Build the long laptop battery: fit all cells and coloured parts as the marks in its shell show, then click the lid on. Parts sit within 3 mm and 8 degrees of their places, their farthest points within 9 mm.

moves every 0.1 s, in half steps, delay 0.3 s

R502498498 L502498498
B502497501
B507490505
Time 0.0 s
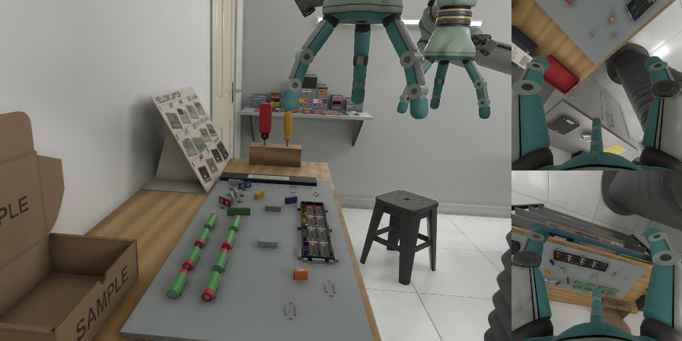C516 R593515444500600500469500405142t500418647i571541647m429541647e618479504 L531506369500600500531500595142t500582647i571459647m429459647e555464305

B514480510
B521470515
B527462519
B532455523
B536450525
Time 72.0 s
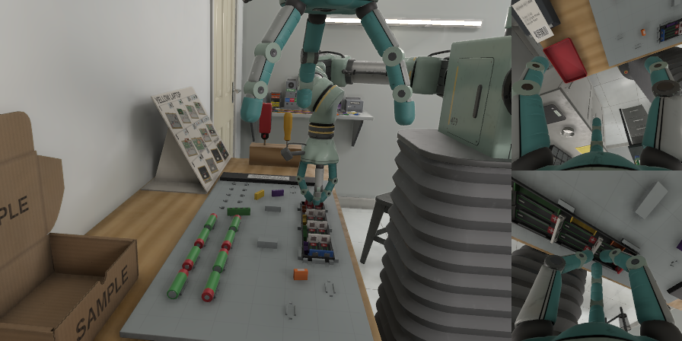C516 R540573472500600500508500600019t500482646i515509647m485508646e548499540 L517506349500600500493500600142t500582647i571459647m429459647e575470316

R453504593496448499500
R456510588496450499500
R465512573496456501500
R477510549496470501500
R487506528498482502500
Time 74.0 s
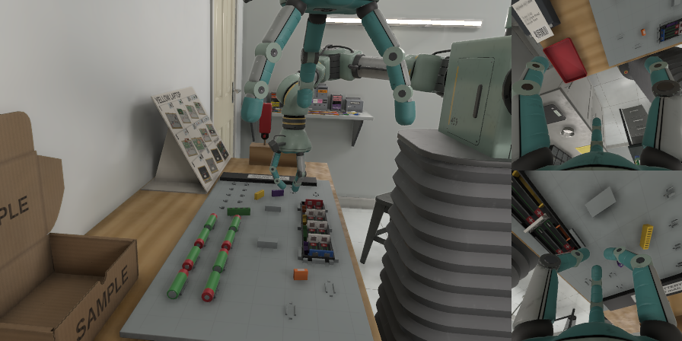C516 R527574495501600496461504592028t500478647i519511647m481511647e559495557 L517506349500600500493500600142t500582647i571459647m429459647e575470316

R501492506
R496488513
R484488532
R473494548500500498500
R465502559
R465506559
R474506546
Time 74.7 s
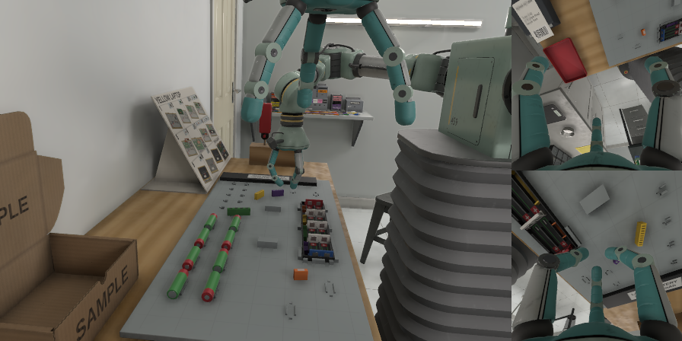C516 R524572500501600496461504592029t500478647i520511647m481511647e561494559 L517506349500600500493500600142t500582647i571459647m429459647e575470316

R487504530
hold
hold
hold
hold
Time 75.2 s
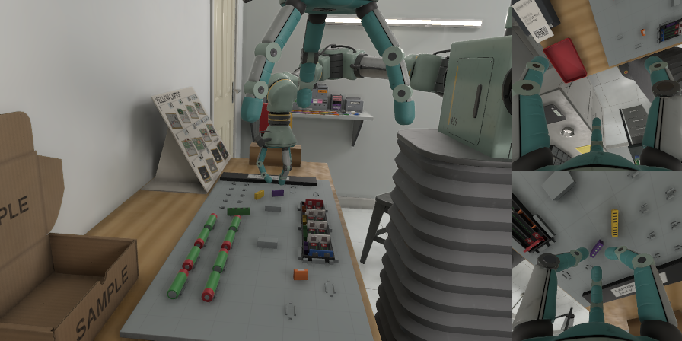C516 R519574509502600496461505592029t500478647i520511647m481511647e563495561 L517506349500600500493500600142t500582647i571459647m429459647e575470316

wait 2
R502510502500506500500
R502522502500512500500
R504532503500512500500
R502534502500508502500
R502528502500504502500
R502522500
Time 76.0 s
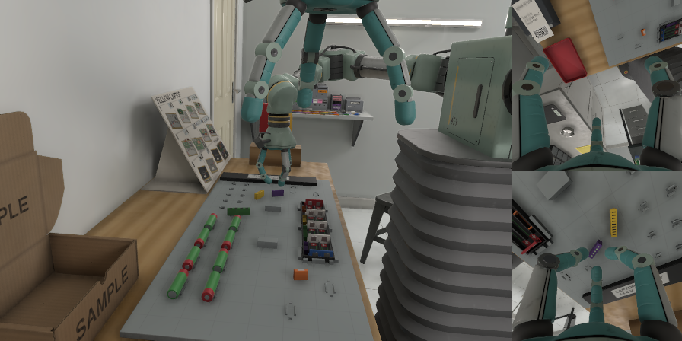C516 R519577509502600496465504594029t500478647i520511647m481511647e563497561 L517506349500600500493500600142t500582647i571459647m429459647e575470316

hold
R504504501
hold
hold
Rt500505500i493496500m505497500
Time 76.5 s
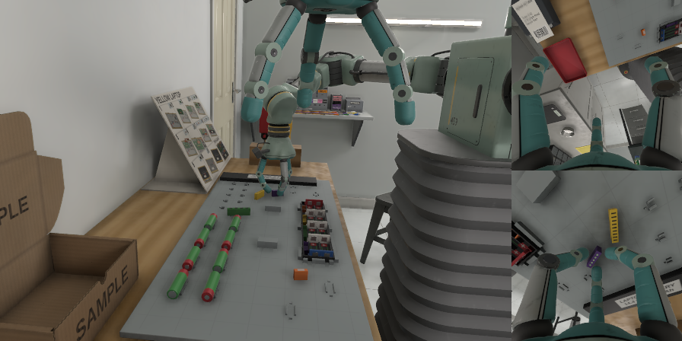C516 R519582509501600496468504595029t500478647i520511647m481511647e562500561 L517506349500600500493500600142t500582647i571459647m429459647e575470316

Ri491495500
Rt500505500i495497500m505497500
Rt500505500i496498500m505497500
Rt500501500i499499499m502499499
R504494501t500505498i492495496m508496496
R504482501t500510495i485491492m514492492
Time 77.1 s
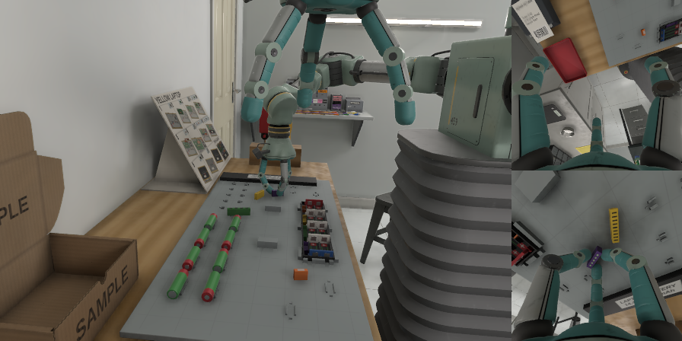C516 R519582509501600496468504595017t500483647i513508647m486508647e562500561 L517506349500600500493500600142t500582647i571459647m429459647e575470316

R504468501t500513493i483490490m516490490
R502450498t500513493i489492493m509492494
R503442494498498500500t500512494i490492493m509493494
R504450474498490498500t500511495i491493494
R507468450497480495500m508494495
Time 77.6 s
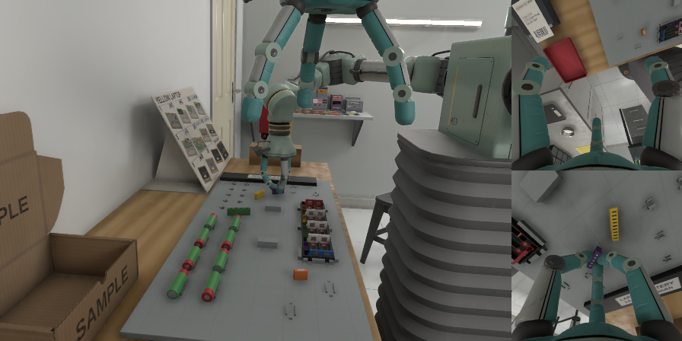C516 R519579509501600496468504595004t500485646i505505644m494505644e563498562 L517506349500600500493500600142t500582647i571459647m429459647e575470316

R511486415495464493500t500510495
R512494386491452492500i492493495m507494496
R516498365489444492500t500510496
R515500356487442494500t500509496i493494495m506494496
R516500353485440493500i493494496m506495496
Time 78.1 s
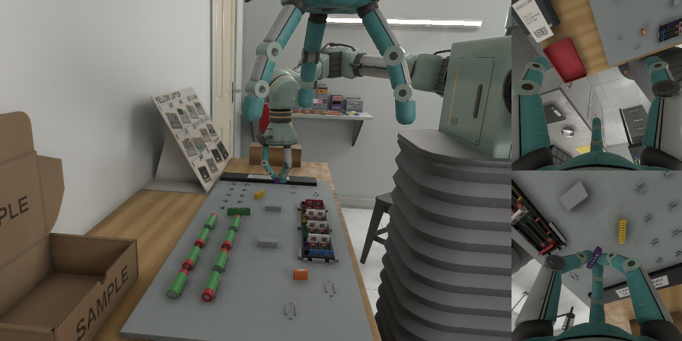C516 R520571498505600494454508588004t500485646i505505644m494505644e557494554 L518506349500600500493500600142t500582647i571459647m429459647e575470316

R518500351485440495500t500508496i494495496m505495496
R518500351483440495500i495495497m504496497
R518500353481440495500t500507497i496496497
R517504355480440497500m503496498
R516508361480442497500
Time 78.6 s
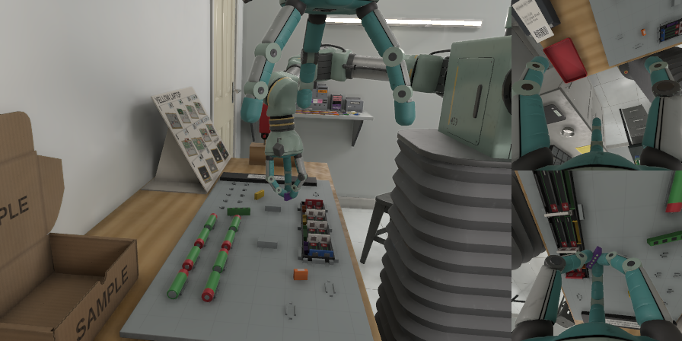C516 R523571465514598489420518557005t500485646i506505644m493505644e544497531 L517506349500600500493500600142t500582647i571459647m429459647e575470316

R515512379482450499500t500506497
R511514402484462499500i497496498m503497498
R509512439488476500500
R506506467494486501500
hold
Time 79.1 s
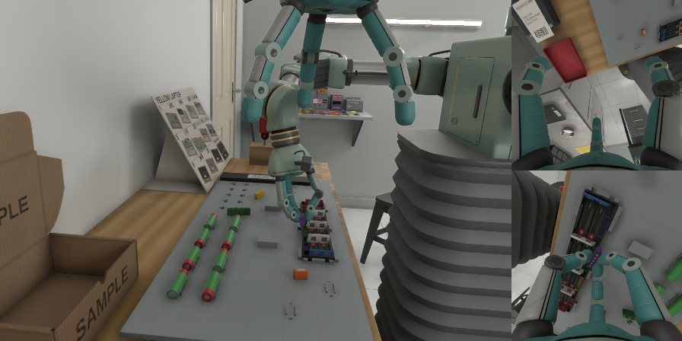C516 R527573434524596483405526515005t500485646i506505644m493506644e538502506 L517506349500600500493500600142t500582647i571459647m429459647e575470316

hold
hold
hold
hold
hold
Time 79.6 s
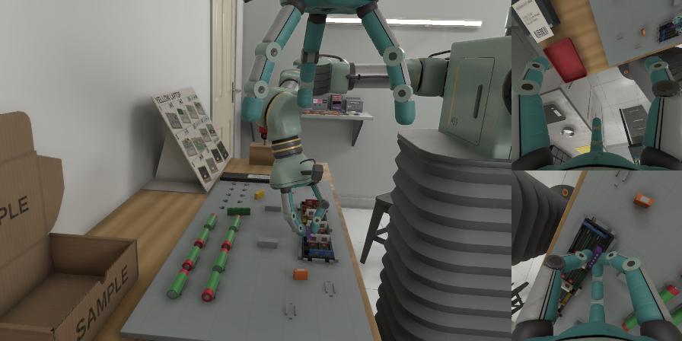C516 R528575427525595482404527506006t500485646i506505645m493506644e538504502 L517506349500600500493500600142t500582647i571459647m429459647e575470316

hold
R502502500498500500500
R500508500
R500514500
R502516502
R502514502
R504512503
R501508504
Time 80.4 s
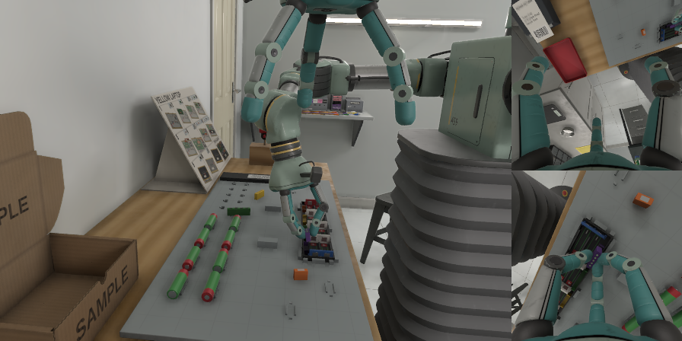C516 R527577427526595481404527505006t500485646i506505645m493506644e538505502 L517506349500600500493500600142t500582647i571459647m429459647e575470316

R499506506
hold
R499500506504502499500
R500500502517502497500
R498500498529500497500
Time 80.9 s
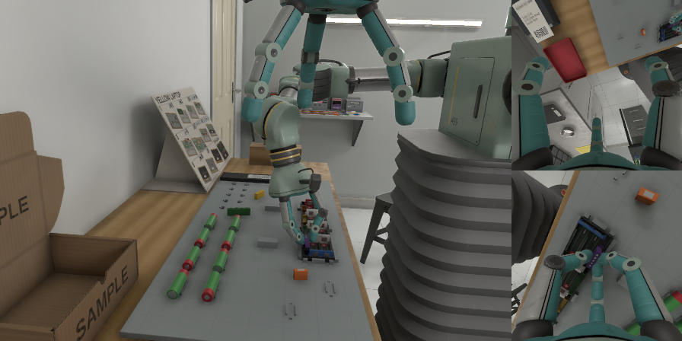C516 R527580427526595481404527505006t500485646i506505645m493506644e538507502 L517506349500600500493500600142t500582647i571459647m429459647e575470316

R501500494534500504500
R503500494530500511500
R509502497516500527500
R514502500499500538500
R514500502492498531500
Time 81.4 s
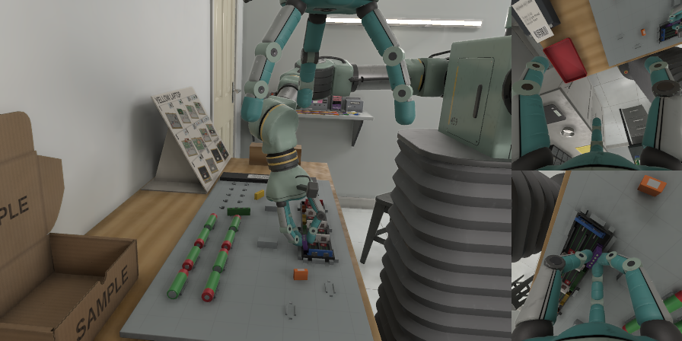C516 R526580427526597497404526511006t500485646i506505645m493506644e538503490 L517506349500600500493500600142t500582647i571459647m429459647e575470316

hold
hold
Rt500507497i496495497
hold
Rt500505498i497496498
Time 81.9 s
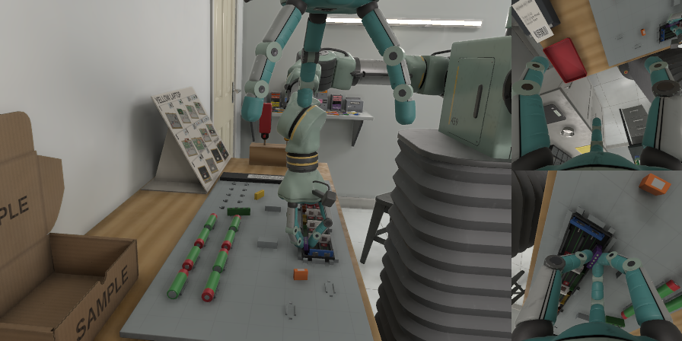C516 R527581427507600499401507511006t500485646i506506645m493506644e538499493 L518505349500600500494500600142t500582647i571459647m429459647e575470317

Rt500502499i499499499m501499499
Rt500499500i501500500m499500500
Rt500498500i502501500m498501500
Rt500497500i503502500m497502500
Rt500496500i504502500m496502500
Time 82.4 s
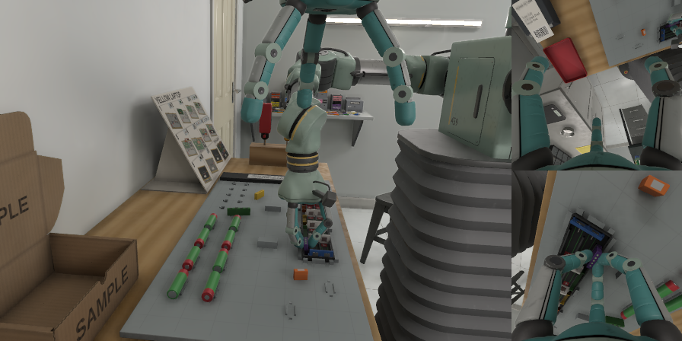C516 R527581427507600499401507510007t500484646i506506645m493506645e538499493 L517506349500600500493500600142t500582647i571459647m429459647e575470316

Rt500495500i510504501m492504501
Rm492503502
Ri508503502m493502502
Ri504501501
hold
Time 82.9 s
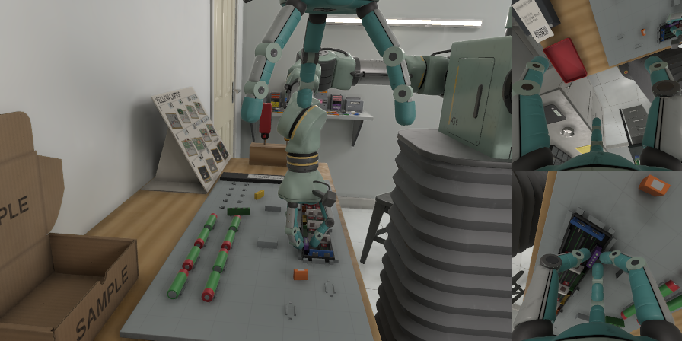C516 R527581427507600499401507510020t500479647i513509645m486510645e538499493 L517506349500600500493500600142t500582647i571459647m429459647e575470316

Ri502500500
R504494503
R504484503
R504470503
R501454504500502502500
R499446508500506500500
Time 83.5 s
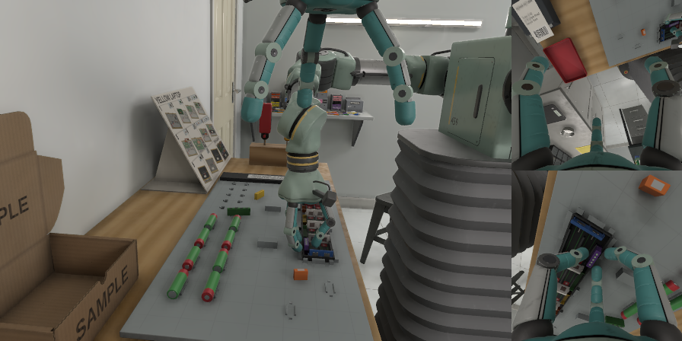C516 R527581427507600499401507510028t500477647i519511646m481511647e538499493 L517506349500600500493500600142t500582647i571459647m429459647e575470316

R486452524500520500500
R472468544502536500500
R448484574502560502500
R432494598502580502500
R416498617502594502500
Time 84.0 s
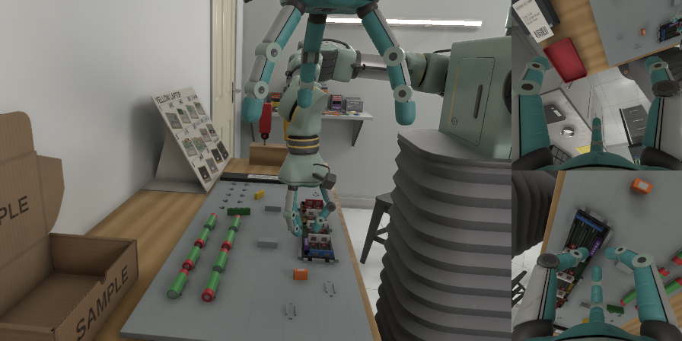C516 R526572429507600498402507518029t500477647i520511646m481511647e538493497 L518506349500600500493500600142t500582647i571459647m429459647e575470316

R411498624502602502500e508516583
R411502624502604502500e511522577
R416506619502600502500e511528565
R427512605502586502500e508528546
R442512585500570500500e507524532
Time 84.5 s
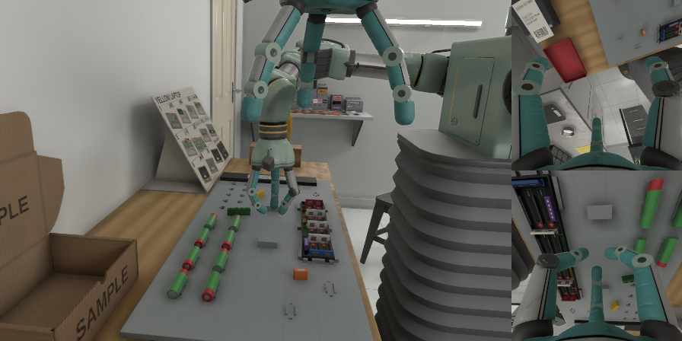C516 R508571452504600496433505574029t500477647i520511646m481511647e540494516 L517506349500600500493500600142t500582647i571459647m429459647e575470316

R462508554500546502500
R480506531500526502500
R494500513
R499498506500504500500
hold
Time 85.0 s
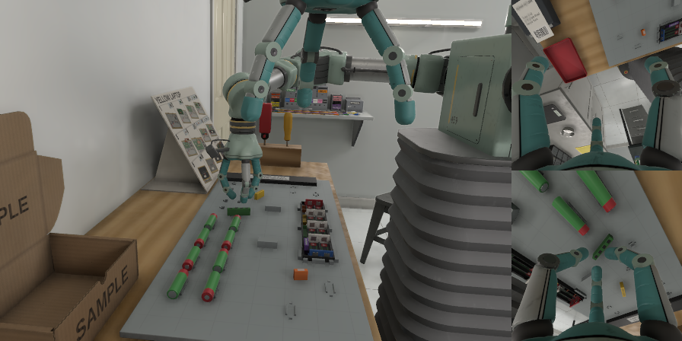C516 R494574471501600495484505599029t500477647i520511646m481511647e541499524 L517506349500600500493500600142t500582647i571459647m429459647e576470316

hold
hold
hold
hold
hold
R504508501
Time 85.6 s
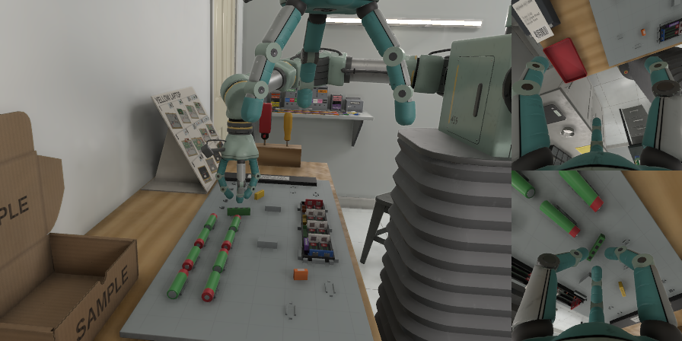C516 R493574472501600495487505599029t500477647i520511646m481511647e541499524 L517506349500600500493500600142t500582647i571459647m429459647e576470316

R504520501
R504532503
R502534502
R502530502
R502522500
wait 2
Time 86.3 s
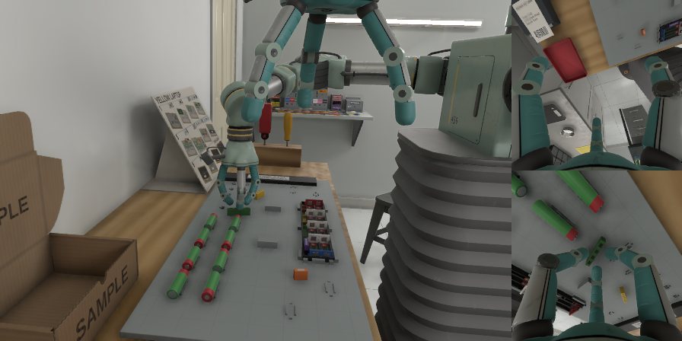C516 R493580472501600495487505599029t500477647i520511646m481511647e541503523 L517506349500600500493500600142t500582647i571459647m429459647e576470316

R504498503
hold
hold
hold
hold
Rt500505500i493496500m504497500
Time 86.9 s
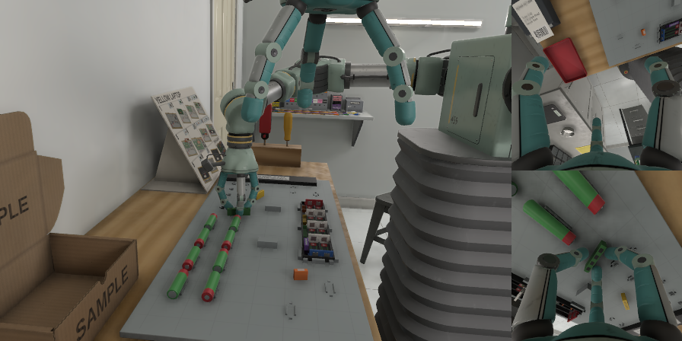C516 R493582472501600495487505599029t500477647i520511646m481511647e541504523 L517506349500600500493500600142t500582647i571459647m429459647e576470316

Ri492495500
R504496503502500502500t500505500i496498500m505497500
Rt500505500i496498500m505498500
Rt500503500i499500500m502499500
R502496500500500500500t500506497i492495496m507496496
R502484500t500511494i484491491m515491491
R502468500t500514493i482489489m517490489
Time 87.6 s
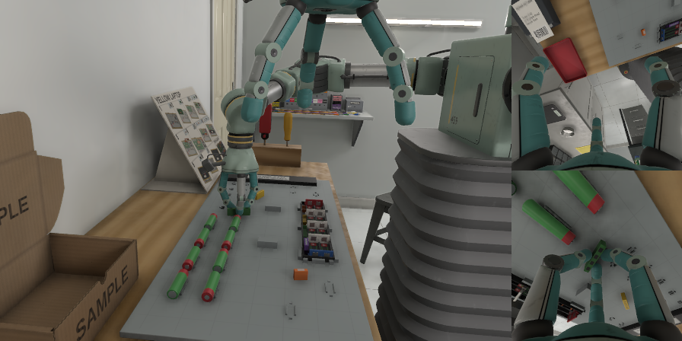C516 R493582472500600496487504599015t500484647i513508647m487508647e541504523 L517506349500600500493500600142t500582647i571459647m429459647e576470316

R504450501500502500500t500513493i489491492m511491492
R508442499500506498500t500513494i489491493m510492493
R518450491498520498500t500512494i490492493m509493494
R532466481499538496500
R551484466499564492500t500511495i491492494m508493495
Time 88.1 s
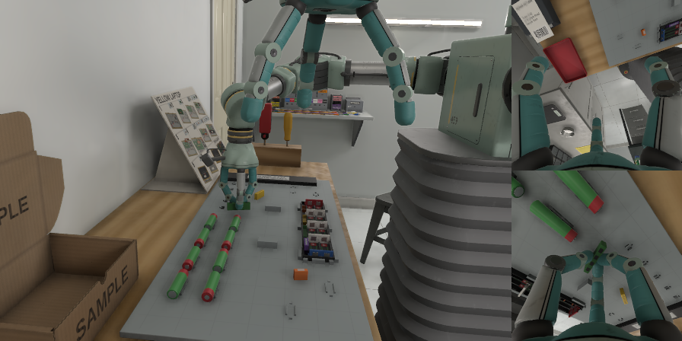C516 R493576472500600496488504599005t500486646i506506644m494506643e541499524 L517506349500600500493500600142t500582647i571459647m429459647e576470316

R566494457500586488500t500510495i492492494
R578498447500602486500i492493495
R583498444500610486500i493493495m507494495
R586498440503614484500t500509495
R586500440503616482500t500509496m506494496
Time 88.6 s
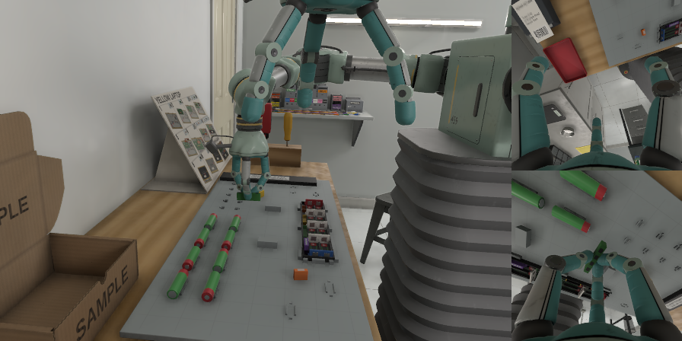C516 R503571465504600495530504595005t500486646i506506644m493506644e541498524 L517506349500600500493500600142t500582647i571459647m429459647e576470316

R586504440505614483500i494493496
R581508443505610483500
R571512452507594485500i494494496
R557514463506576487500
R539510476504550490500t500508496m505495497
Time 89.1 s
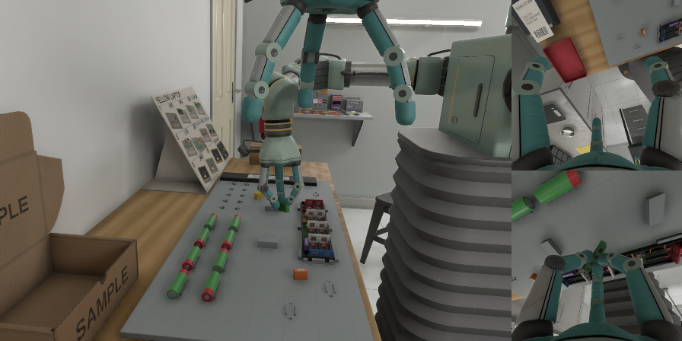C516 R522572452510599492592494538005t500485646i506505644m493506644e541505521 L517506349500600500493500600142t500582647i571459647m429459647e575470316

R524506488501530494500i495495496
R511502496
hold
hold
R502496502500500500500
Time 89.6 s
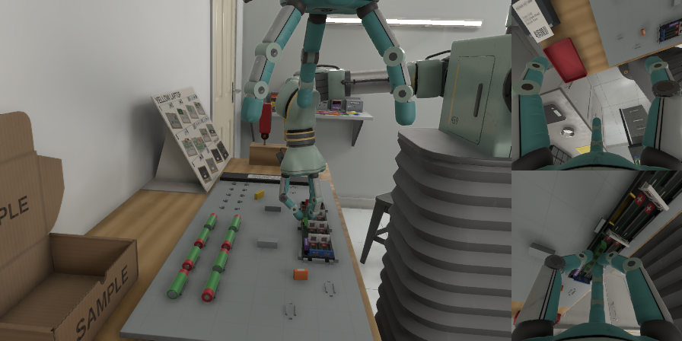C516 R531574445514598489599486492005t500485646i506506644m493506644e541511519 L517506349500600500493500600142t500582647i571459647m429459647e575470316

hold
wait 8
R504504503501500506500
R504510503500500510500
R504516503
R504516503
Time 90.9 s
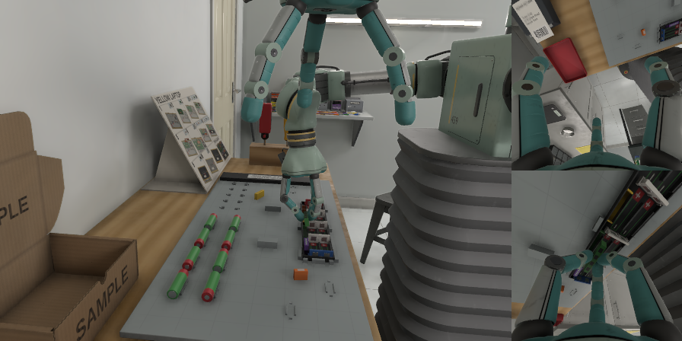C516 R531575445513599489599486491005t500485646i506506644m493506644e541511519 L517506349500600500493500600142t500582647i571459647m429459647e575470316

R504514503
R502512502
R499510504
R499506504
R499502506
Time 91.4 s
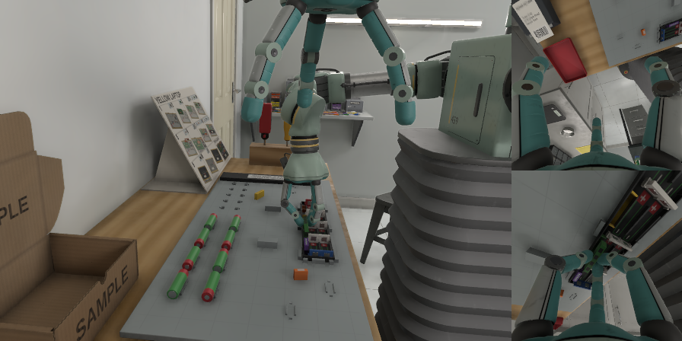C516 R531578445509599489599490491005t500485646i506506644m493506644e541513519 L517506349500600500493500600142t500582647i571459647m429459647e575470316

R499500506504500501500
R499500504510500500500
R498500500518500499500
R500502498520500503500m506495496
R502504498518500511500
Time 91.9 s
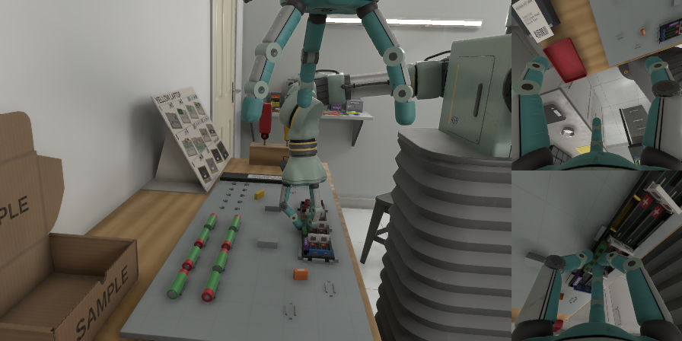C516 R531580446509599492599490491005t500485646i506506644m493506644e541513519 L517506349500600500493500600142t500582647i571459647m429459647e575470316

R508506499509500528500
R514506500502500537500
R514504500496500532500
Rt500509496i494494496
Ri493494496m506494496
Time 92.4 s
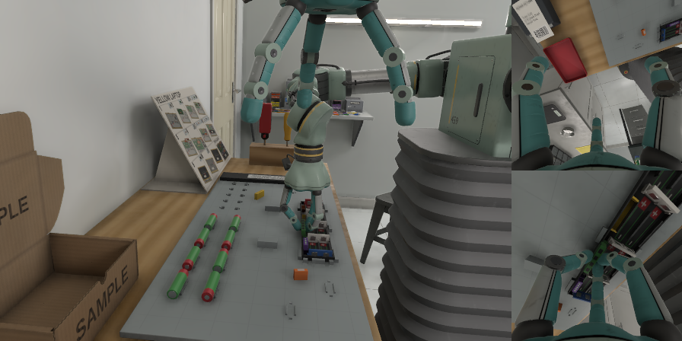C516 R531581445496600502599504490005t500486646i506506644m494506644e539510513 L517506349500600500493500600142t500582647i571459647m429459647e575470316

Rt500510496
hold
R502498500500500500500
hold
hold
